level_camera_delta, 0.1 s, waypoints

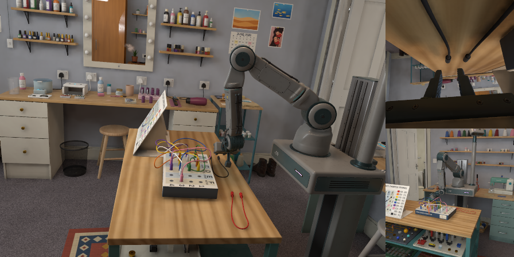R 192 546 1419, -13 57 81, -99 -1 -15, 28. Base. Camera 1393, 3 29 96, 100 -9 0

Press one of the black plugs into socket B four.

R499511512500500500500 B500500500
